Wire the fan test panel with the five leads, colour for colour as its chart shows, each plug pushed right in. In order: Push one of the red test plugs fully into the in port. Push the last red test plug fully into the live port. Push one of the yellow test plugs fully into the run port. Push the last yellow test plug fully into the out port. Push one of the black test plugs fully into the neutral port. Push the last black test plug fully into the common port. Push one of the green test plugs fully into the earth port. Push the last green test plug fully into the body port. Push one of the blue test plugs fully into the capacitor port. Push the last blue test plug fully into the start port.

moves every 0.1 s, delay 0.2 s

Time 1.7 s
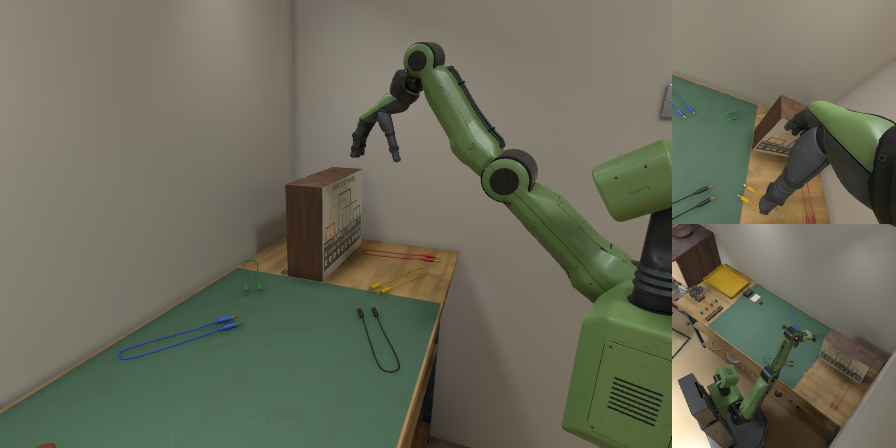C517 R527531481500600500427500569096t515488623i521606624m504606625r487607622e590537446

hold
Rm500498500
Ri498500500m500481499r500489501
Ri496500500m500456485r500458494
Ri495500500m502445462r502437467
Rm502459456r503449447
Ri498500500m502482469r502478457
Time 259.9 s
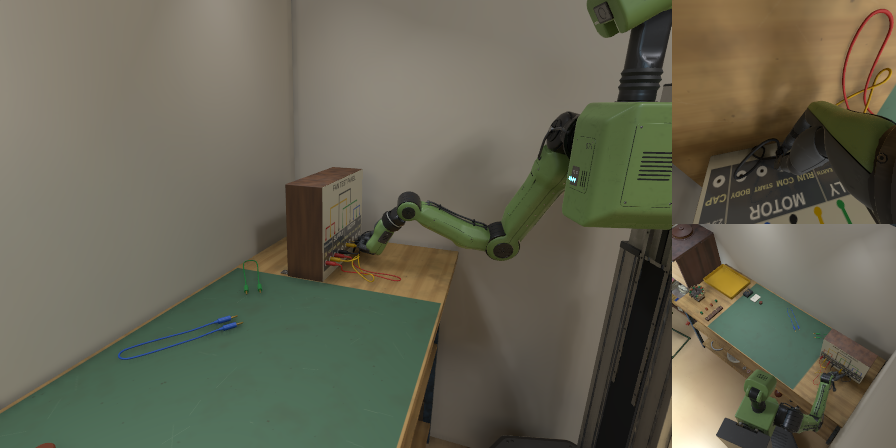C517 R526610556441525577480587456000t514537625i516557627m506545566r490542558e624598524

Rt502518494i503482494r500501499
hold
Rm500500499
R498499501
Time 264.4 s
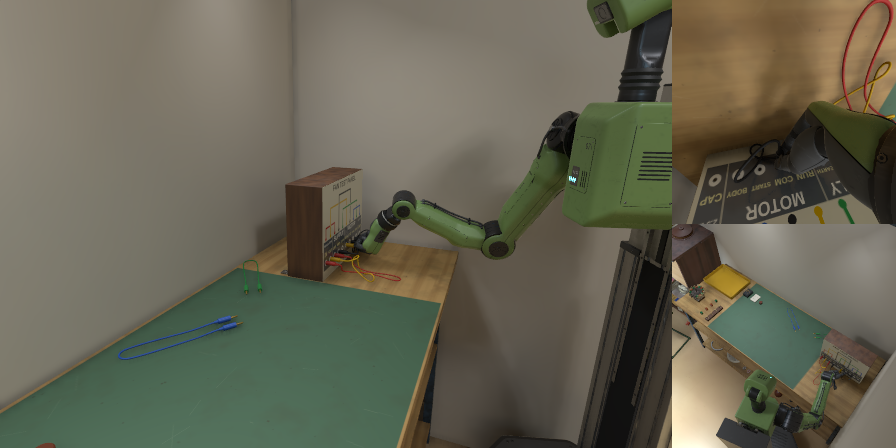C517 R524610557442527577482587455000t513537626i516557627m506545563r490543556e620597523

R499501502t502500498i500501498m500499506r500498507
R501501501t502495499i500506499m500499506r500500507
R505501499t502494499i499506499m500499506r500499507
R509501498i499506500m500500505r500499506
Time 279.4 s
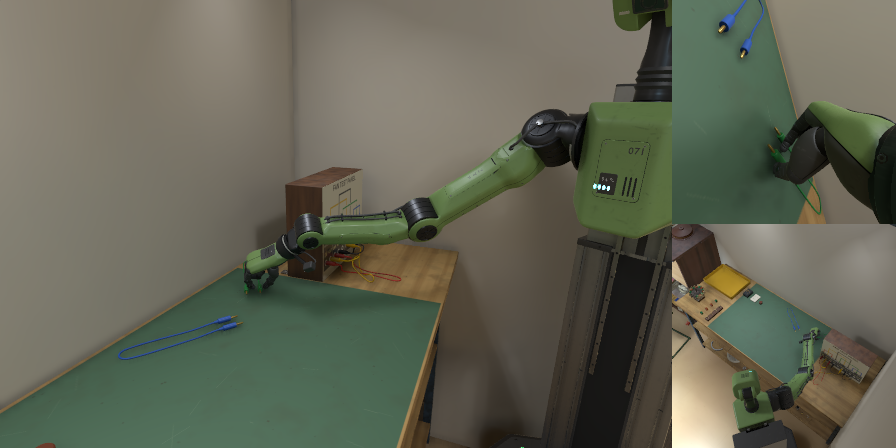C517 R454620496481587546403491476009t514530624i515563625m506543575r490540566e558574494

R500503501t503500501
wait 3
Rt502505500i500497500
Rt501506500i500496500
Rt501506500
Rt502506499i501496500
Rt502506499i500496500
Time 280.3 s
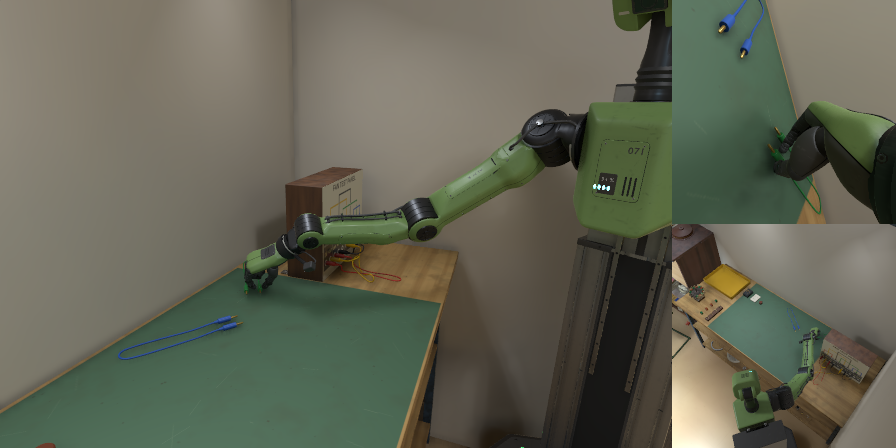C517 R454620496481587546403491477004t513533625i515561625m506543575r490540566e559574494

Rt502506500i500496501
Rt502502499i500499499
Rt503506498i501494497m500500498r500500498
Rt503509497i502491496m501500497r500500497
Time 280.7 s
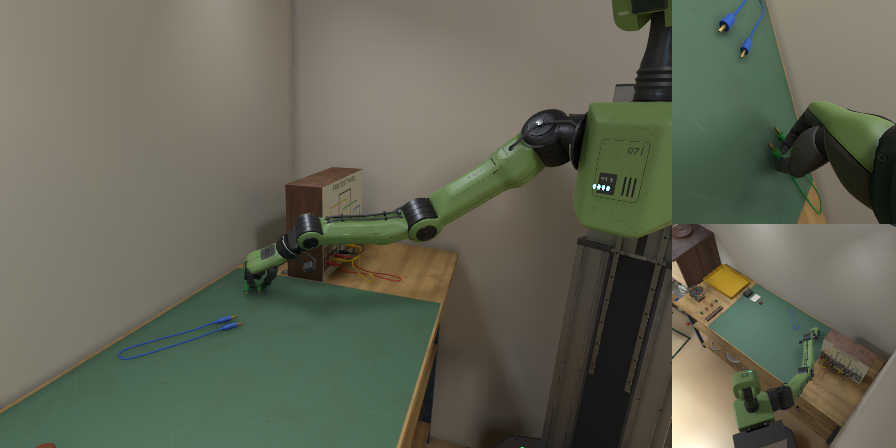C517 R454620496481587546403491476000t513536625i516558626m506543575r490540566e559574494

Ri501492497r500500497
Ri501493498m500500497r500500497
Rt503509497m500500497r500500497
Rm500500497r500500497
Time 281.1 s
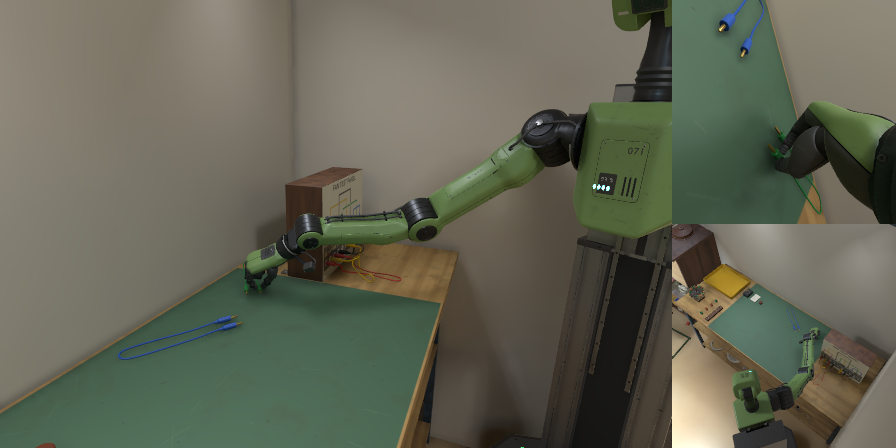C517 R454620497481587546403491477000t513537624i516557625m507543572r490540563e559574494

Rm500500497r500500497
R500498499
R500494497500500499500m500500497r500501497
R500491496t502507498i501494498m500500497
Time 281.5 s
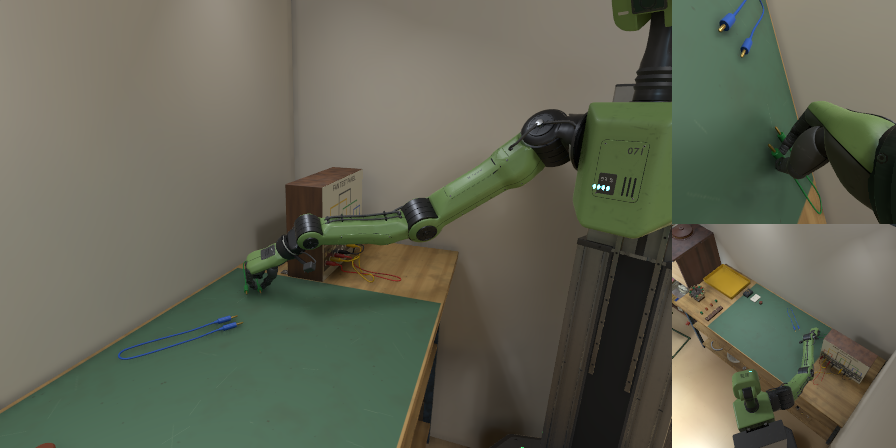C517 R454620497481587546403491477000t513537624i516557625m507544568r490540559e559574494

R501490496500501499500t501504499i500497499m500500497r500501499
R502490496500501500500t501503499m500500499r500501501
R502490496499501501500m500500501r500501502
R502491496498501504500m500500502r500500502
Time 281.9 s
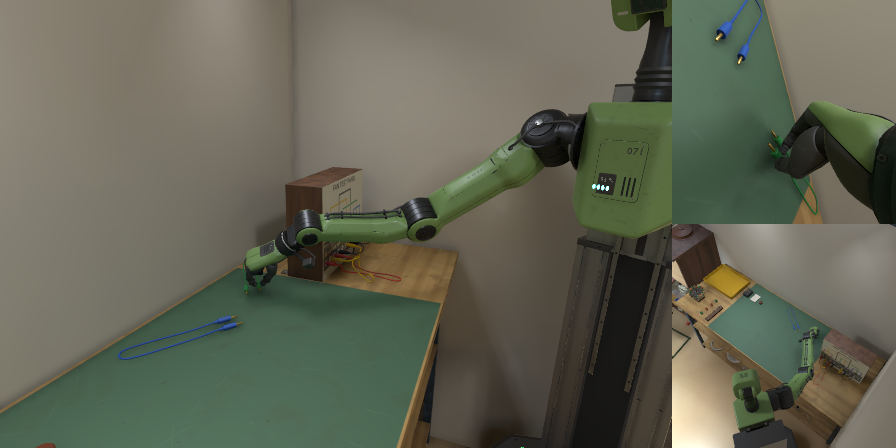C517 R455617495482587546403492477000t514537624i516557625m507544565r490541557e558574494

R503493496496501507500r500500502
R505495496494500510500
R507497496493499511500
R509498493492499510500
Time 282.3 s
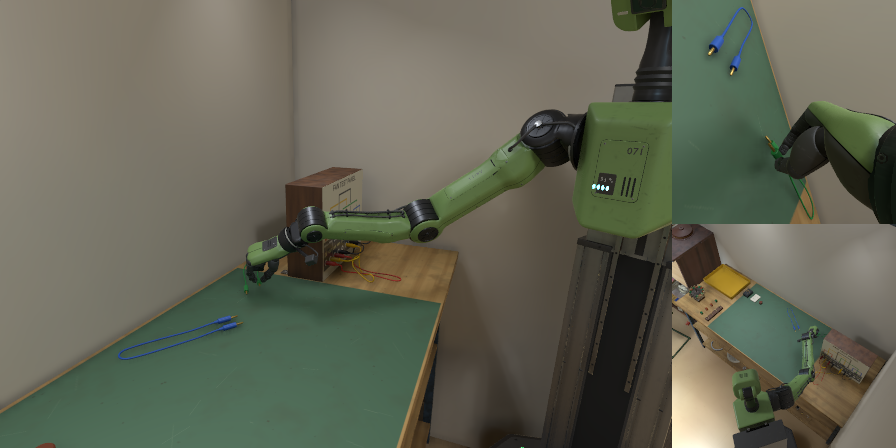C517 R455613493477587543404484479000t514537624i516557625m507544567r490542560e560575497

R512497490491498510500
R521496482487495512500
R532495476484492513500
R543494474484490510500
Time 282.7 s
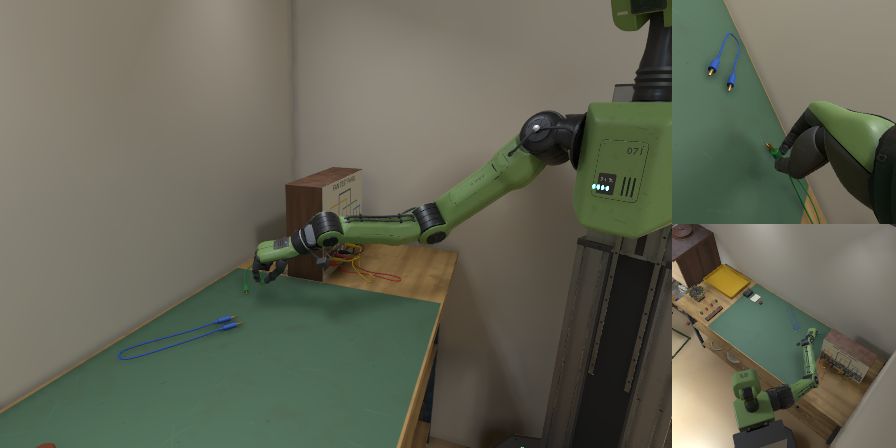C517 R459612489462587532408467479000t514537624i516557625m507544567r490542560e567579505

R548495476486490505500t500505499i501495499
R540497482491492502500i501494498r500500499
R528499489496495500500t500506499m500500499r500500498
R521501493498496499500t501508498i501493498m500501498r500501498
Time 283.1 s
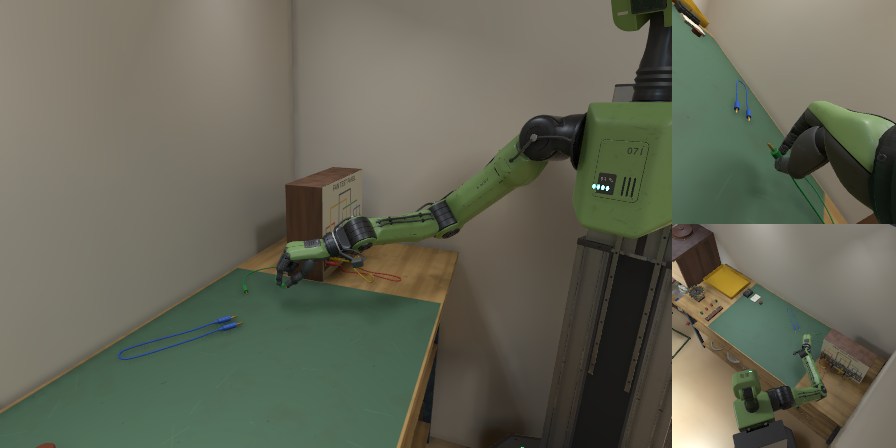C517 R475609479449586508416452476000t514537624i516557625m507544567r490542560e581581521

R522501494498497498500t501505499i501497499
R526500493498496498500t500503499i500498499m499500500
R532500490498495497500m500499502r500499501
R542500486497493496500i500497499r500499502
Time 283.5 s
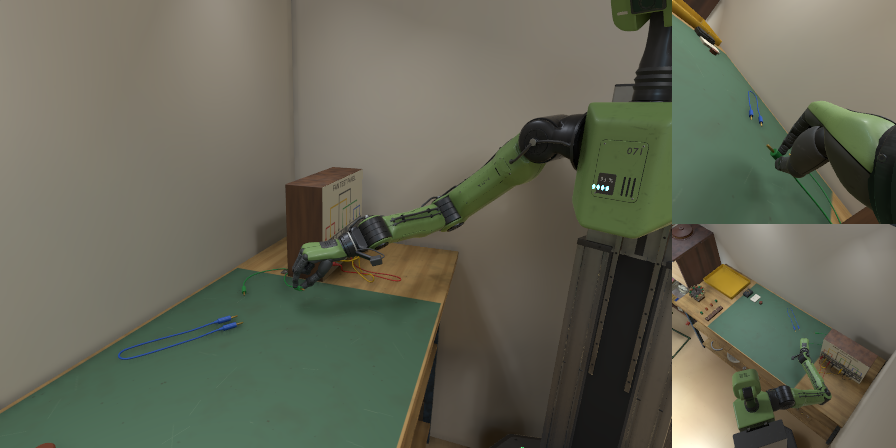C517 R484609475450587502416452474000t513537624i516557625m507545565r490543558e586578528

R549500484496492495500t501504499i501496499
R550499484496491494500
R546500486496492494500t501505499i501495499
R539500489497493494500t501506498i501494498m500500499r500500499
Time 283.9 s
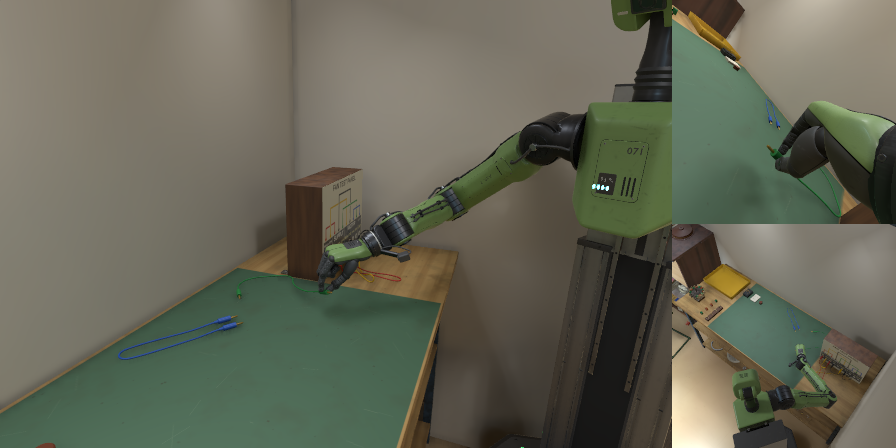C517 R504609468456589492417456466000t513537624i516557625m507544567r490542560e591570539

R533500491498494495500t501507498i501493498
R529500492498495495500t501506498i500494498m500501498
R529500492498495494500t501503499i500497499m500501500
R531500492497495494500m500500501
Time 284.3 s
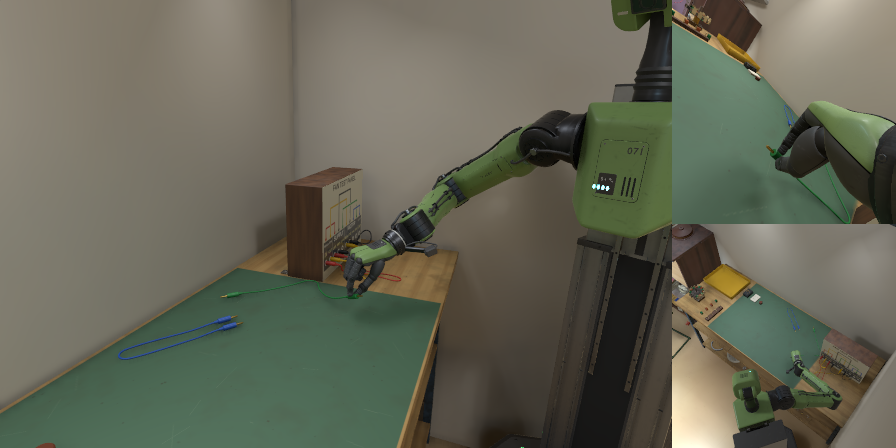C517 R517609464463592486417460461000t513537624i517556625m507544566r490542559e593565543

R532499491497495493500r500500501
R537500490496495492500
R543501488493496490500
R543502486488502487500
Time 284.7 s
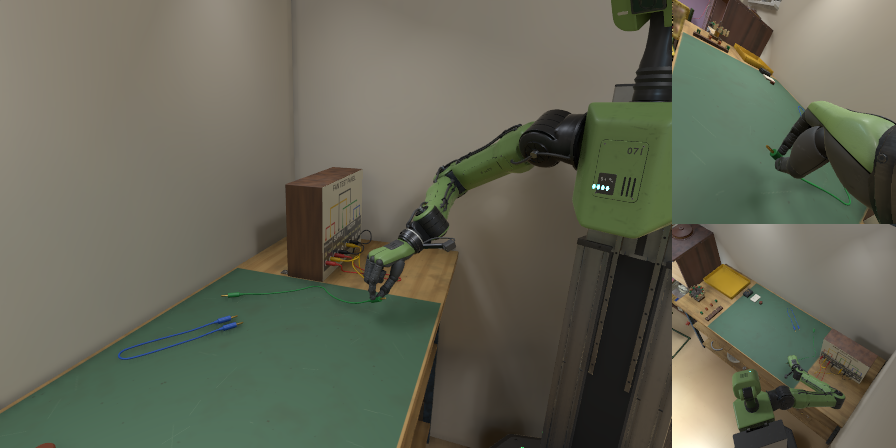C517 R530609460472594480417466457000t513537624i516557625m507544567r490542559e593559547

R537502485483508486500
R525503487483510488500
R514502490486510491500
R508502492489509493500
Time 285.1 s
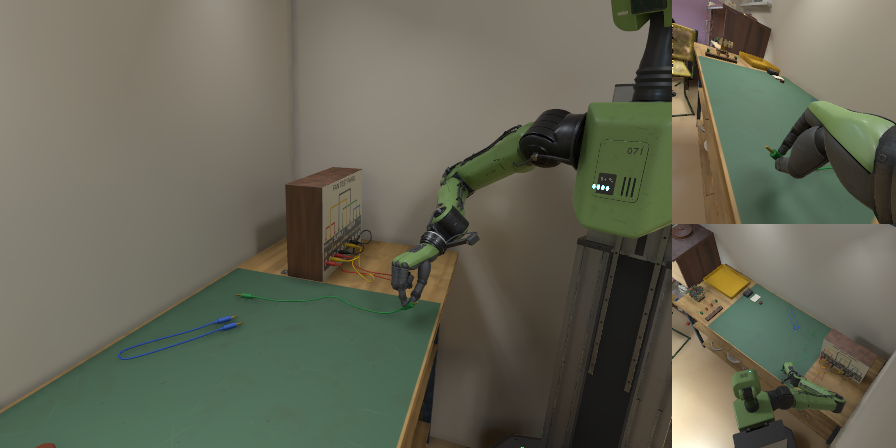C517 R548610452487591461409474469000t513537624i516557625m507544567r490542560e602562548

R506502492490508494500
R506501492490508495500
R505500491489508495500t502503500m500500501
R503500489487511493500t502503500i500499500
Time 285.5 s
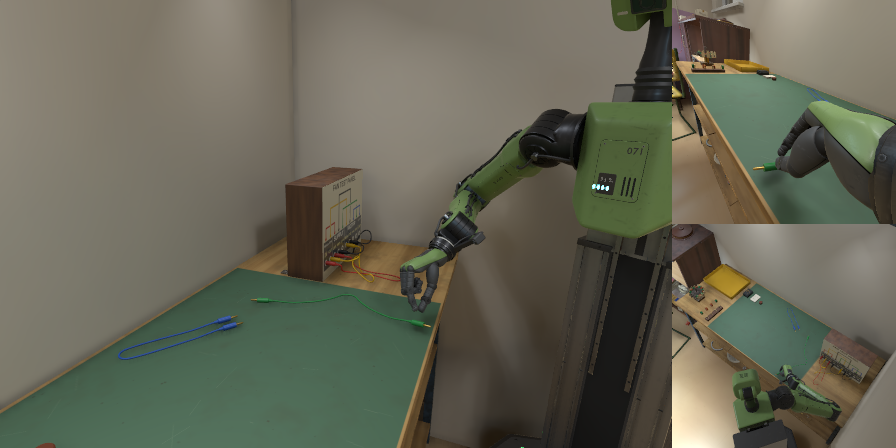C517 R550610449489586450404478483000t514539623i517554624m507544567r490542560e609569546

R501501491489511493500t501502501i500499501m499500507r500499506
R501501495494507496500t500502501
R500500498i500498501r500499505
Ri500498500
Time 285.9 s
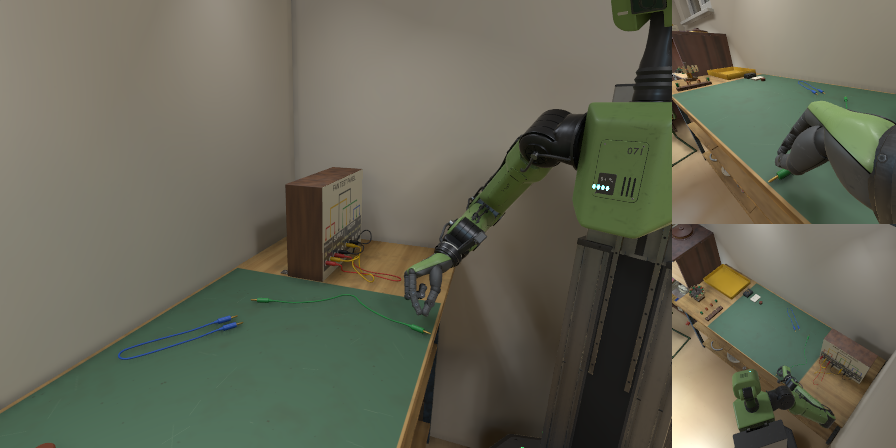C517 R551610445488578438401485500000t515541624i516554625m506544573r490541564e619579539

R500500500t501507498i501494498m500500499r500500499
Rt502512496i502489496m501500497r500500497 B500500507
Rt501506498i501495498 B500500523
Rm500500497r500500497 B500500542
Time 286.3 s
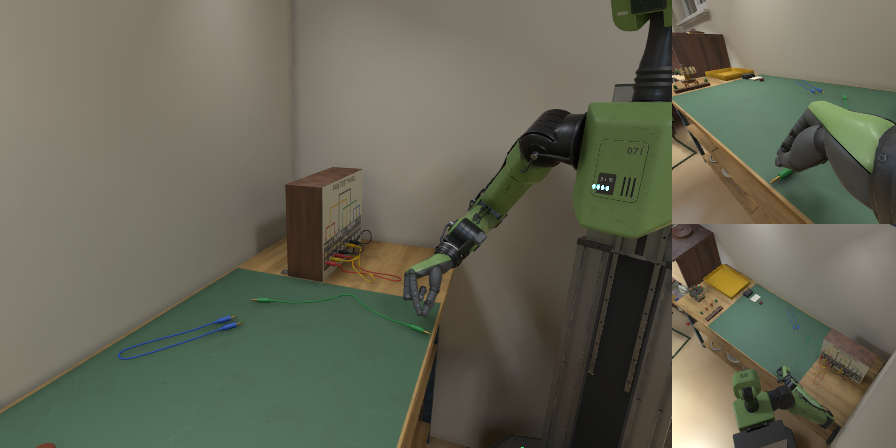C517 R551610445488578438401485500000t515542625i517553626m506544573r490540565e619580539

Ri501496499m500500497r500500497 B500500556
R500500499t501505498m500500497r500501498 B500500561
Rt501504498 B500500556
B500500541
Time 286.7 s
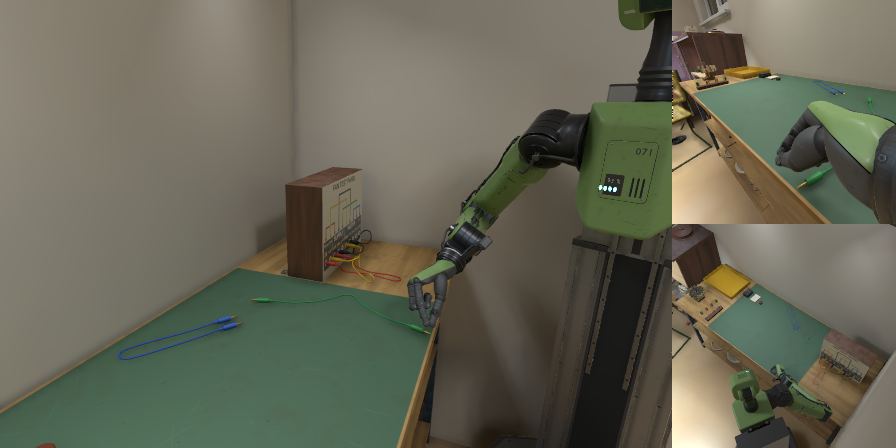C517 R553610431496578437402485488000t515543624i517554626m506544569r490540561e611580534

Ri500496498 B500500520
hold
R500500501i500497499
hold
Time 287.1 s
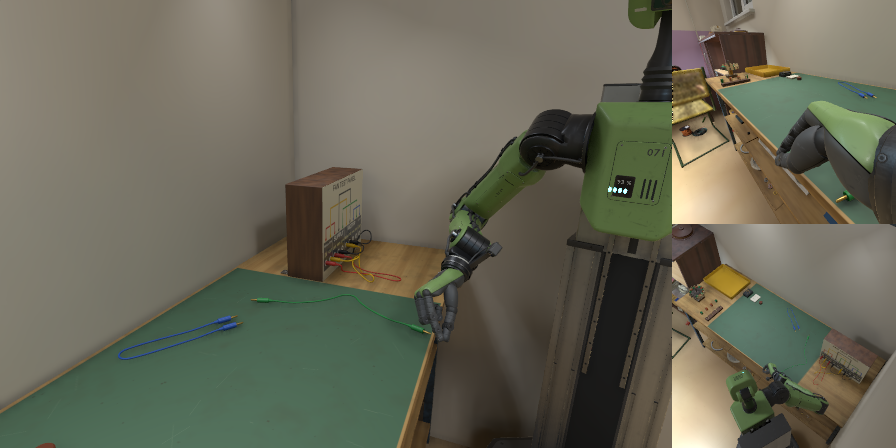C517 R555610420502578437404485478000t515542624i517553625m507544568r490541561e601580527

hold
hold
R496499502503498503500
R492498503506496506500t500501499i500499499m500500501r500500501
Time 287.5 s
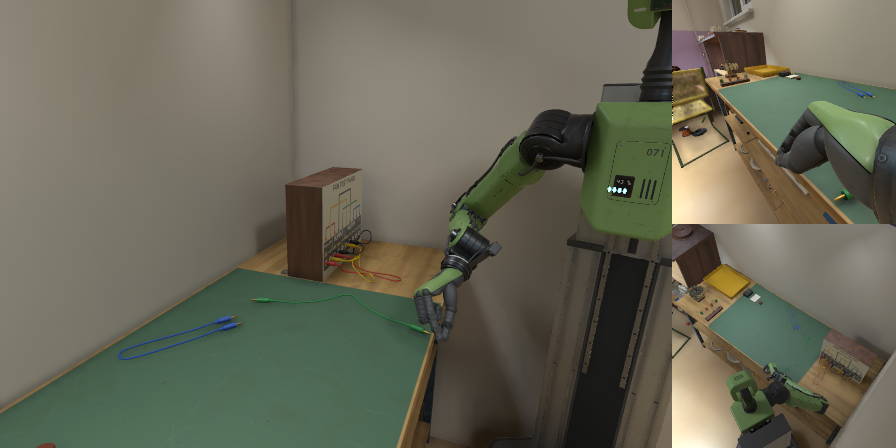C517 R555610421502578437404485478000t515542624i517553626m507544568r490541561e601580528

R487496505510495509500t500493500i499506500m500500504r500499503
R484495506512494511500t500488500i499511500m500500506r500499505
R482493507513493512500t500488500i499511500
R481493507513493512500
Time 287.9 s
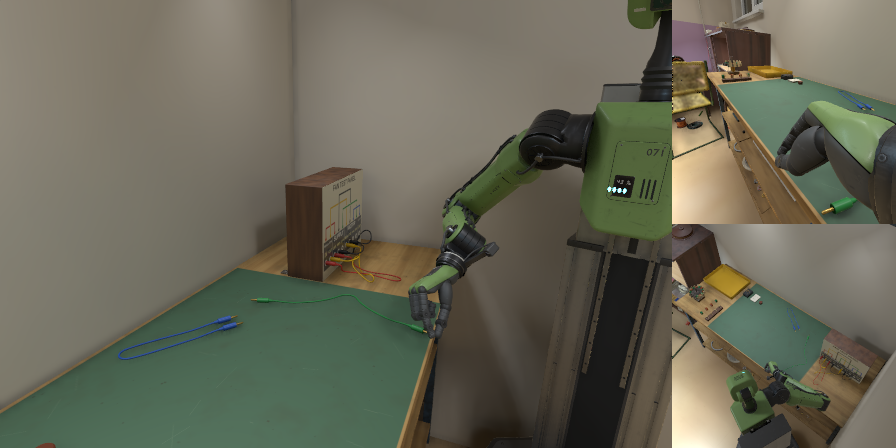C517 R551609423498584446406479471000t515539624i516556625m507544570r490541563e596577528

R480491508514493513500t500497500
R479490508515493514500
R474488510517492516500
R469487512519492517500
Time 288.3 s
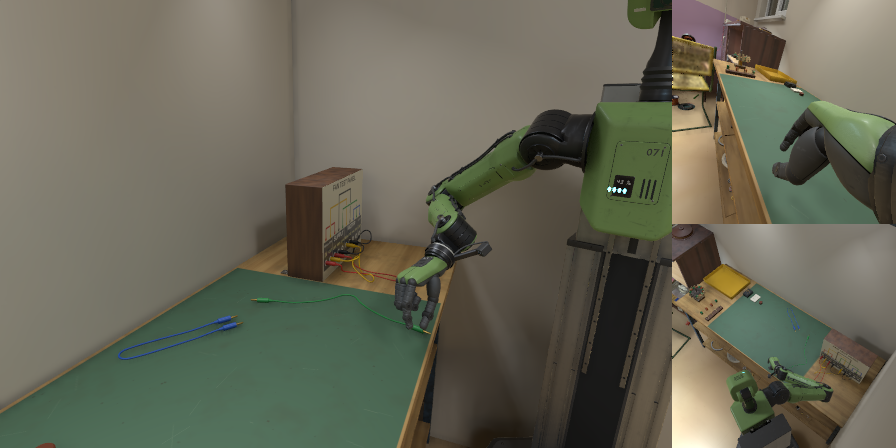C517 R543606427487592462415470457011t515529624i515565625m507544574r490540566e584569530

R464487514521493518500
R464489514521494518500
R473492511515496513500
R485495506508498507500
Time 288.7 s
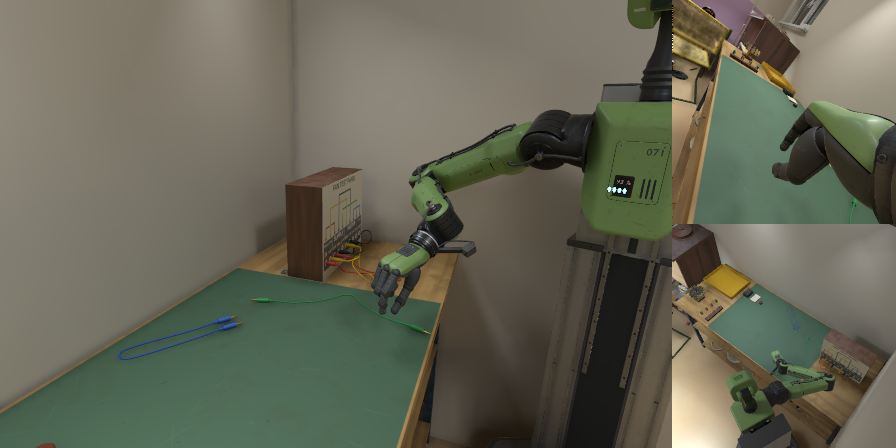C517 R529602433467593486428466440011t515529624i515565625m507544574r490540566e571556529

R491497504504500504500
R491498504504500504500
R481496508509498507500
R468493513515497511500t500501500
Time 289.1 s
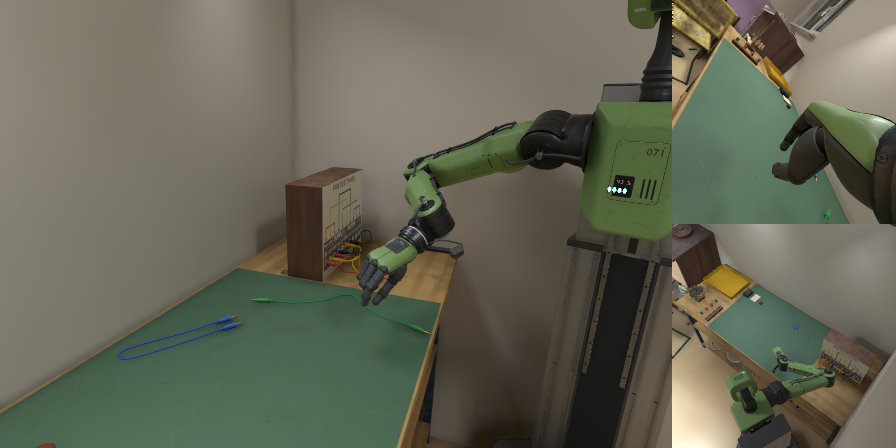C517 R522600436458591496433467433011t515529624i515565625m507544574r490540566e567552528

R458491518520496514500
R456492520520496514500
R466494515515497510500
R480497509509498506500
